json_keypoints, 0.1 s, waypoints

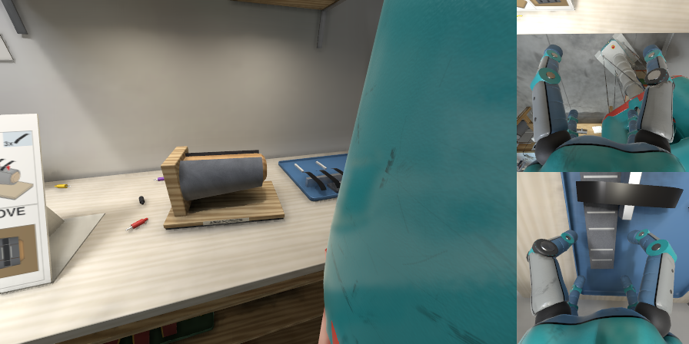R 75 -732 916, 0 0 -100, 7 -100 0, 90, tips 0 -52 123, 52 0 123, 0 52 123, -51 0 123. L 350 -49 1260, 0 0 -100, 0 -100 0, 126, tips 0 73 123, 73 0 123, 0 -73 123, -73 0 123. Base. Head -59 27. Camera 122 -79 1178, 45 -77 -45, -86 -51 0
{"right": {"points": [74.7, -732.6, 1035.7, 71.1, -677.2, 915.9, 79.0, -787.3, 915.6], "thumb": [0.0, -52.3, 123.4], "index": [51.8, 0.0, 123.0], "middle": [0.0, 51.5, 123.0], "ring": [-51.4, 0.0, 123.0]}, "left": {"points": [350.2, -48.6, 1380.1, 350.1, -122.0, 1260.3, 350.1, 24.1, 1260.0], "thumb": [0.0, 72.7, 123.1], "index": [72.8, 0.0, 123.1], "middle": [0.0, -72.8, 123.1], "ring": [-72.8, 0.0, 123.1]}, "base": [0.0, 0.0, 0.000], "head": [-1.038, 0.471]}

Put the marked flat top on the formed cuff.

{"right": {"points": [76.7, -733.8, 1005.9, 73.3, -678.9, 886.3, 80.9, -787.3, 885.6], "thumb": [0.0, -51.0, 123.4], "index": [51.1, 0.0, 123.0], "middle": [0.0, 50.8, 123.0]}, "left": {"points": [351.3, -49.8, 1379.6, 351.2, -122.9, 1259.6, 351.1, 23.2, 1259.6]}, "base": [-0.3, 0.0, 0.000], "head": [-1.035, 0.470]}
